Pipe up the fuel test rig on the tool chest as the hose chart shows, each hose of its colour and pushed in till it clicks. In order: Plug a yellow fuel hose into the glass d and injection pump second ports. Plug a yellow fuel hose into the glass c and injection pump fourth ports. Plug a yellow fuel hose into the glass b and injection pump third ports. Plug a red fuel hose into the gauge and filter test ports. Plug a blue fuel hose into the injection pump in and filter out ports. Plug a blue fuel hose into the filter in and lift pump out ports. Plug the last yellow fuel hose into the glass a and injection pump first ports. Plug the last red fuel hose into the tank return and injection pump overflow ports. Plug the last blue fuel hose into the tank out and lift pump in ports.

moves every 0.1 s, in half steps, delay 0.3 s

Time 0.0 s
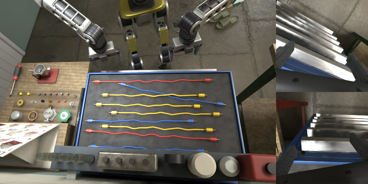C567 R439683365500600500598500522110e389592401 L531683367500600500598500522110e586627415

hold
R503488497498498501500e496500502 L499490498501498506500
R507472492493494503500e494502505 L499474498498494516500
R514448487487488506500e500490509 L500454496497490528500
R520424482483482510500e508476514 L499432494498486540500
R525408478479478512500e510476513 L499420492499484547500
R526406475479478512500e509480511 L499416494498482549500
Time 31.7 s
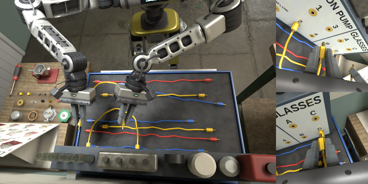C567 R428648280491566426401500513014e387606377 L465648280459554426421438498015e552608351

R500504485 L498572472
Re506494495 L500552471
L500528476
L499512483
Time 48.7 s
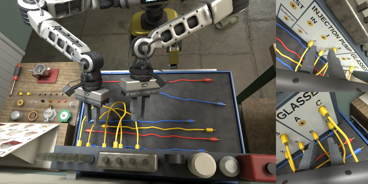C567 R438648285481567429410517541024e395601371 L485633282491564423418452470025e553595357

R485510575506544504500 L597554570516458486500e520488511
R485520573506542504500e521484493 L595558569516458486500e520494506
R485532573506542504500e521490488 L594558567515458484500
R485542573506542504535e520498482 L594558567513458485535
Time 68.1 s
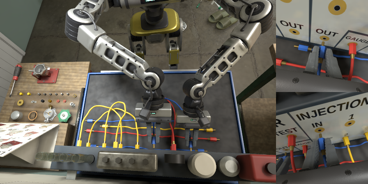C567 R493652265496567426400500506014e440601350 L526672263496567426400500505015e577614353

R500502489
hold
hold
R500502485 L502500484
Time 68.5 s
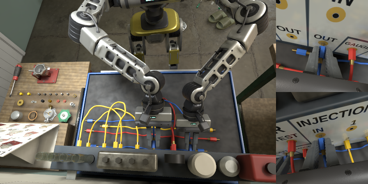C567 R493652262496567426400500506014e441603349 L526672260496567426400500505015e574615352

R498502477 L500500476
R499502474 L499500474
R498502472 L500500471
R498502472
R499502478
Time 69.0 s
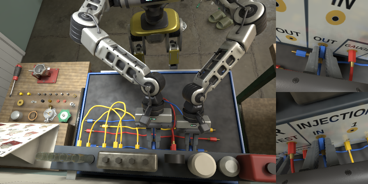C567 R493652261495568427400500506014e442604349 L526672259496568427400500505015e573615352

R500502491 L500500491
R499502498 L502500499
R500502500
L502500499
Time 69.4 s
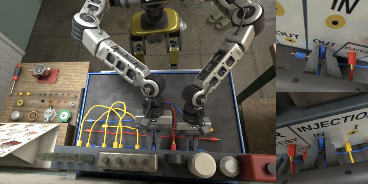C567 R493652260495568427400499506014e443605348 L526672258496568427400500505015e572616351

hold
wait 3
L504500498
hold
hold
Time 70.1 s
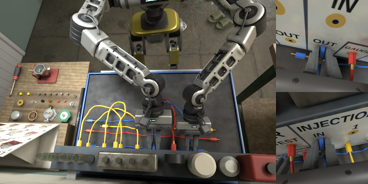C567 R493652260496567426400500505014e442605348 L526672258496567426400500505015e573616352

R500502500500500500510 L504500498500500500510
hold
hold
hold
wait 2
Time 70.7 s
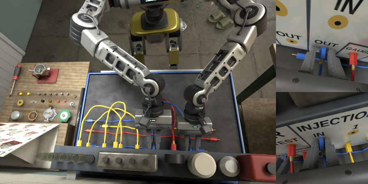C567 R493652260496567426400500505014e442605348 L527672258496567426400499505025e574616352

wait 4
L498500501
hold
hold
hold
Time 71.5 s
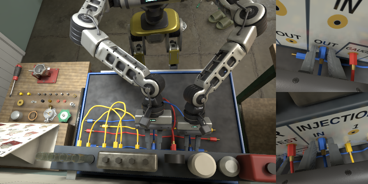C567 R493652260496567426400500505024e442605348 L526672258496567426400500505025e574616352

R501490506 L500490509
R501480517 L501478517500498500500
R500472533 L509456529500496500500
R499472547502500499500e480462518 L516440541500494500500
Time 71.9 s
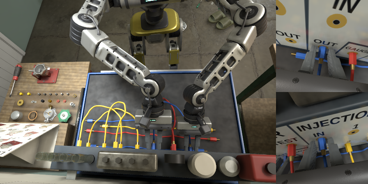C567 R493652260496567426400500505024e442605348 L526672258496567426400500505025e574616352

R496480554 L529422546500488500500e536442532
R493492562504500500500 L540416550500484500500e534440537
R491500572506502499500 L553426555500478500500
R489502584508502499475 L562444564502474499500
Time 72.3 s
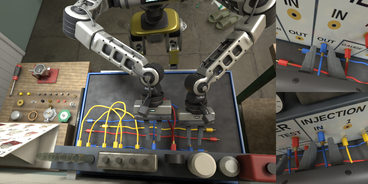C567 R493646268496567426400500505024e439599351 L529662265498567426400499502025e579609355

R490508594509500500500 L572466573502470499500
R488518600509500500500 L577482577502470499500
R489536593507500501500e474484516 L571488571502472499500
R490554579506500499500e485494507 L560486561500474500500
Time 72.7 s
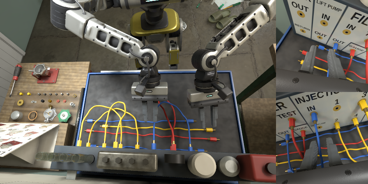C567 R491646285496570429400500506004e432593355 L540647278511567426401499485025e587598363

R492554556506500499500 L544486544500480500500
R494542536 L528490529502486499500
R497524519 L515496513
hold
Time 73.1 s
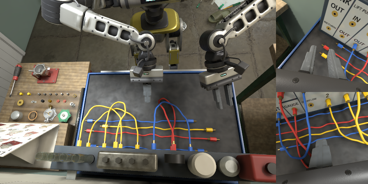C567 R489655303496573432400500506000e425590359 L554644293525566429406499466025e597594372

hold
hold
hold
hold
R502500499
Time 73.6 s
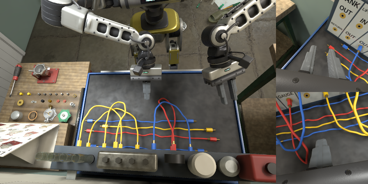C567 R488659307496574433400500506000e425591358 L557643295528567431407500462025e599593375

hold
R502500499
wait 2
R500512485
R499528468
R497546451
R497556440
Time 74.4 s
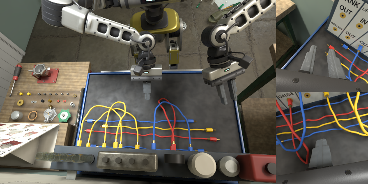C567 R488659306496574433400500505000e425591358 L557643295528567431407500462025e599593375

R497558440
R498556446500500500500
R497552455
R499548463e518530485
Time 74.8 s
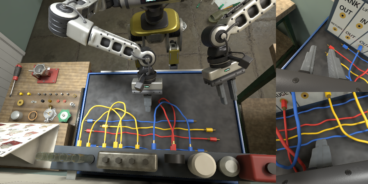C567 R488669295496574433400500506000e427598353 L557643295528567431407500462025e599593375

R499538474
R500528485 L501500502
R499520494 L506502508500492500500
R499514503 L513504514500484500500
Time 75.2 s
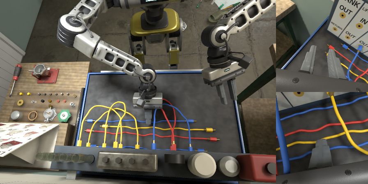C567 R488680286496575433400500506000e431606349 L557643295528567431407500462025e599593375

R501506517 L520508524500474500500e486488498
R502502534503500501500 L527510530500466500500
R503500560506500499500 L528510533499462498500
R503500580513500499500 L526512534500462500500
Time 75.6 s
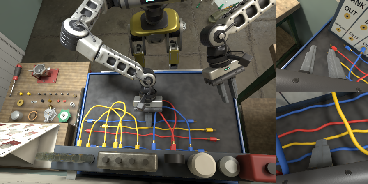C567 R487684285496574433400500506000e432609348 L559643297533567434411500455025e598593375

R505500594515500500500 L522510530500468500500
R507500602515500500500e496476511 L516506521500476500500
R506500605515500500500e500476509 L509504511
R506500605515502500500e503480507
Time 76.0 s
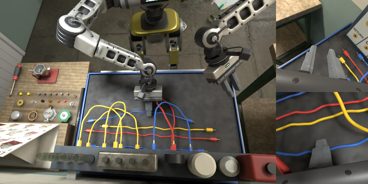C567 R488684299497578438400500506000e430607349 L564646304550567445426499433025e595591374

R506500605513502501500
R507502602513500499500
R505500583511500500500
R502500558507500501500
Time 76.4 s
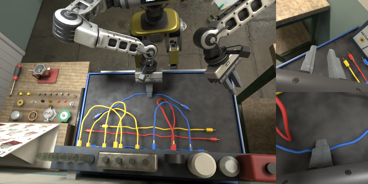C567 R490684322497584446400500506000e429602351 L566647306554567449431500427025e595591373

R502500530504500500500
R502500510
hold
hold
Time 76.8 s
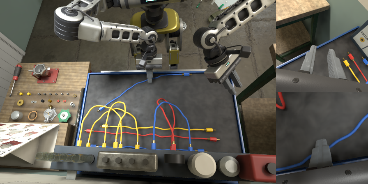C567 R490684338497587451400500506000e431600352 L566646306554567449431500427025e595591373

R498488495500502500500 L498500501500498500500
R491476489498506501500 L495504504500496500500
R469464481495518504500 L484512518500488500500
R446458472492530506500 L472522535500478500500
R416458465488544508500e466470526 L457532550502470499500
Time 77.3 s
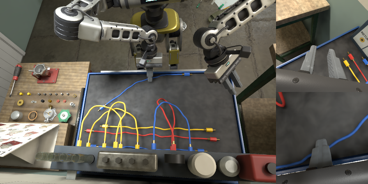C567 R490683338497588452400500506000e430600352 L566646306554567449432500427025e594591373

R393462463485554511500e462474528 L446538564502464499500e429498460
R383464460485556511500e459482525 L440540571500462500500
R381464459485556511540e457488526 L438540572500462500540e421504466
R382464461485558511540e462492524 L438542572500460500540e412498474
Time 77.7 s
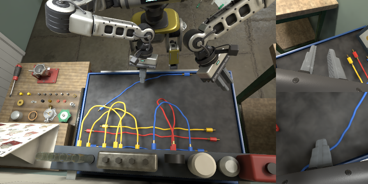C567 R479675332483584449404497527000e425595356 L560651313561567458443500418025e587591368

R384464462483558512540e468494521 L440540571500460500540e410496481
R390464464483556512540e474496516 L443538568500462500515e422510483
R400466468485554511500e482500513 L448538561501464502500e439522481
R428474476489544509500e494500505 L463530545501470502500
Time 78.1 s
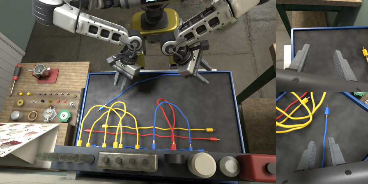C567 R454667324456577453424495565040e415592362 L547660329571567476469500405065e570591361

R457482487493530508500 L477520528502480499500
R482490495495514504500 L490510511500490500500
L497504503
hold
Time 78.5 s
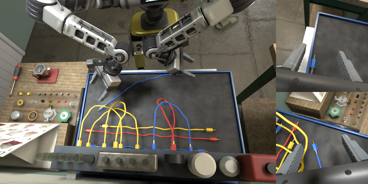C567 R433660317435569467454499589080e411591364 L536667341574567495494500400072e556594357

hold
hold
hold
R514512498500494500500 L513498499
R531526497500486500470 L530496498501502502480
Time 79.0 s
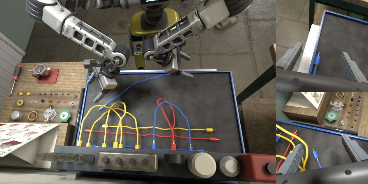C567 R431659316432567470460500592080e411591364 L535669343575567499498500400080e554595357

R551542497500476500500 L548494498501506502500
R561552494500470500500 L556492499500506500500
R551548497500472500500 L546492499500504500500
R532534499500478500500 L530494499500504500500
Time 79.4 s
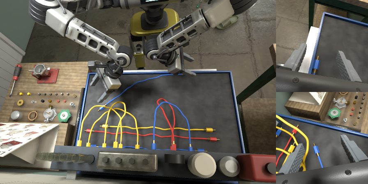C567 R435663316434567465453500588060e413592363 L539668343574567498497500400060e558595357

R513518499
L503498501
R500500500
hold
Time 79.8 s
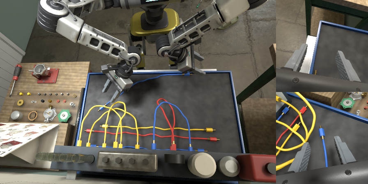C567 R445672315441567454438500578050e419596358 L548667343574567495494500400060e567593359

hold
R500500500
R500510500502500499472
R500528500e496526486
R500542500500502500500e495540480
R500548500
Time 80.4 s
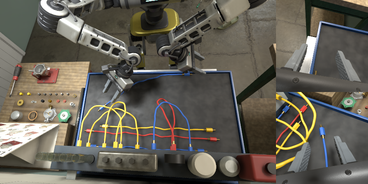C567 R445672315442567454438500578050e419596357 L548667343574567495494500400060e567592360

R500542500
R500530500
R500518500
hold
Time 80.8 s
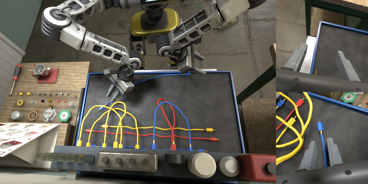C567 R445680315441567455439500579022e419603354 L548667343574567495494500400060e567592360

hold
R500502500500500500478
hold
R498502501502500499500
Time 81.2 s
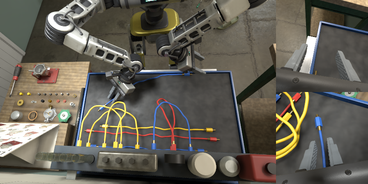C567 R445684315441567455439500579022e420605353 L548666343574567495494500400060e567592360

hold
hold
hold
R504500509500504500500
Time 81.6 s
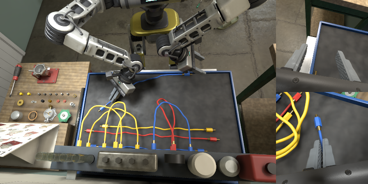C567 R445684315442567454439500579005e420605353 L548667343574567495494500400060e567592360

R506496519500508500500
R500494533500522500500
R487496543500538500500
R477500552500548500500
R472500554501550502500
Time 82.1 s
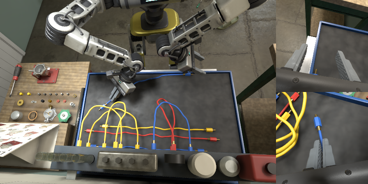C567 R446684317440567456441500581005e420605352 L548667343574567495494500400060e567592360

R475500546501544502500
R484500532500532500517e500502500
R492500517500518500500e500498500
hold
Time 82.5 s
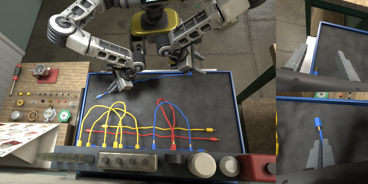C567 R442683328430567477469500595005e421607351 L548667343574567495494500400060e567592360

R499502503
R498500501
R495488498 L496500500
R489470494500496500500 L487502501
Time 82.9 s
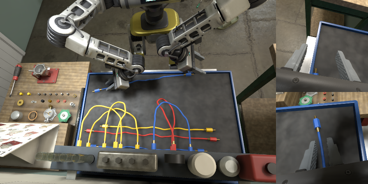C567 R439683332427567488485500599022e420608351 L548667343574567495494500400060e567592360

R466452489500488500500 L463506501
R443440482500482500540 L442510502502500499520e444510488
R441446481500484500540 L438510504
R454462486500486500540 L451508504
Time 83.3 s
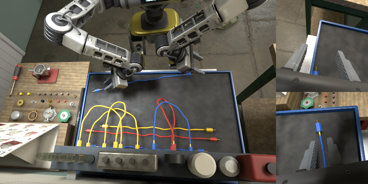C567 R437679331427567487482500598022e418606353 L546667343574567495494500400060e566592359

R477480493501492502518 L477504502
L494502501
hold
R500500500
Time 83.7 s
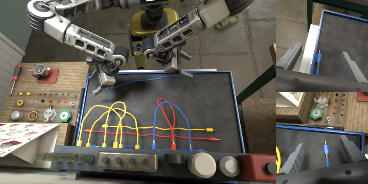C567 R426669328429568479471500596080e406600362 L534669343574567496494501400080e555595357

hold
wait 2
R500516500500506500460 L504514498500494500460
R501532502499510498460 L505532498498490501460
R501546502500512500460 L508546499498488501460
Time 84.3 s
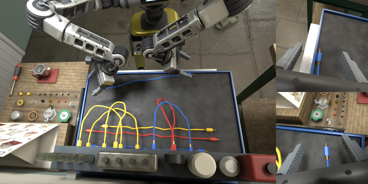C567 R426669328429567479471500596080e405600363 L534669343574567496494501400080e554595357

R502552504500510500481 L506550499498490501482
R501548502500506500500e516520482 L504542498500494500500
R500538500 L501528497
R500524500 L501514493
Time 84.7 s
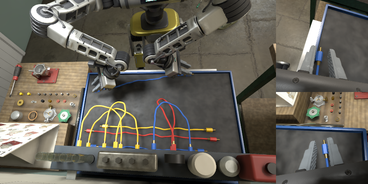C567 R426676328428567484478500597021e407603360 L535676343574567501501500400021e554599355

R501516502 L501506487
R502508499 L500502480
L499502478e494500501
L501508482
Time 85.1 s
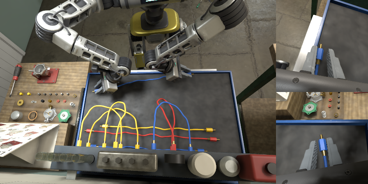C567 R426684329427567485479500598021e409607357 L536681342574567502502500400021e553604353

L500512489
L500514496
L500512500
R500502500 L501508502
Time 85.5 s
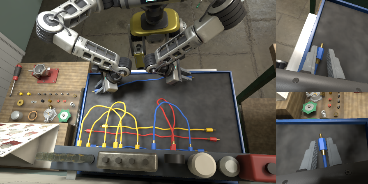C567 R426684329427567485480500598021e410607357 L536682338574567502502500400022e552604353

hold
L500502500
hold
R501502497500500500479 L500502500500500500479
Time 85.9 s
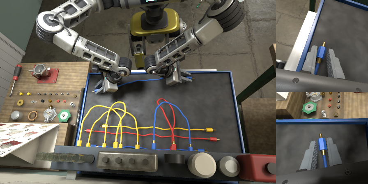C567 R426684329427567485479500598021e410607357 L536684338574567502502500400021e552606352

hold
hold
R500502500
hold
hold
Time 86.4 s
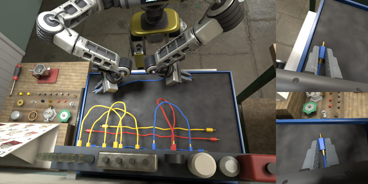C567 R426684328427567485480500598014e410608356 L536684338574567502502500400015e552606352

R500490500 L500490500
R502474499499498498500 L499474498500502500500
R505444498497490497500 L498444496498512501500
R513422494495482494500 L501422493495524504500
R532412483494474492500 L504412480494534507500e533430534
R553410472491468491500 L506410464494540507500
R572416461491468491500 L506414451494540505500
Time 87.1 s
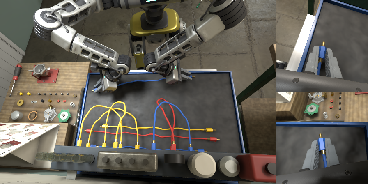C567 R427678328428567482476501597014e408604359 L535678338574567499499499400015e553602354

R583422456491470491500e532460508 L508422446492540506500
R590428451491470491500 L509428441492540506500
R595436448491468491500 L510436439492540506500
R601456446491464489500 L508456435493542508500e555488524
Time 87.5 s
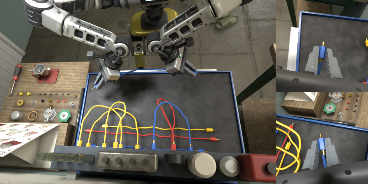C567 R437659323439571463456509590014e407595364 L537659331567570476471494404015e562588361

R608476443488462488500 L508476431493546508500e559500519
R613488438488462488500 L509490428493548508500e562512516
R614494437488462488500 L511496427491548509500
R615492439490462487500e547512477 L511500427491548509500
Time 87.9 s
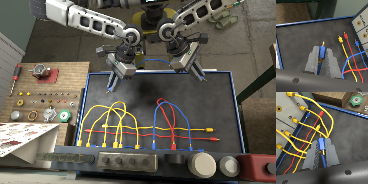C567 R458646312455572446437518576014e416589363 L538646318552571453445487418015e574584367

R613484440490462487500e546510479 L509502428491548509500
R612470441488462488500e543510483 L507500429491548509500
R608462443488462488500e543512483 L506502431493546508500
R608454443490464487500e544514485 L507504433493546508500
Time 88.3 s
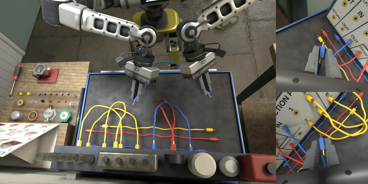C567 R482643299478570432421529554014e427591358 L541644302528570434420479443015e587588370

R606454443490464487500e548518485 L507506433493544510500
R600460444489466490500e548522485 L506512436493542510500
R588472447490470492500e548526485 L506522440493538508500
R563506454492478493500 L503544448494528505500
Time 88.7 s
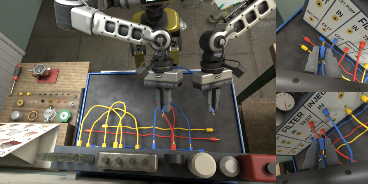C567 R506635286504565424413539529014e437593354 L542644287500567426407472475015e598596372

R537546461495486494500 L501568458497516503500
R515578465 L498586466
R501590469 L498592470
R498578470 L498580470
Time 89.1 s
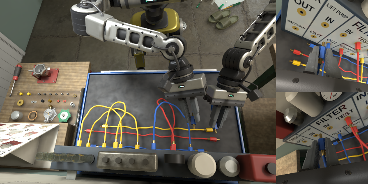C567 R525630276525559423411546507014e447599351 L544649274476562426406467502015e602605370

R498558470 L499558470
R497532475 L497532475e479512483
R498514481 L499512483500500500500
L500500491
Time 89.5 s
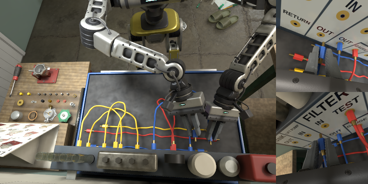C567 R526647269528558423412547504014e449609347 L543667267474562426406466505015e599615364

hold
R500500500
L498500501
hold
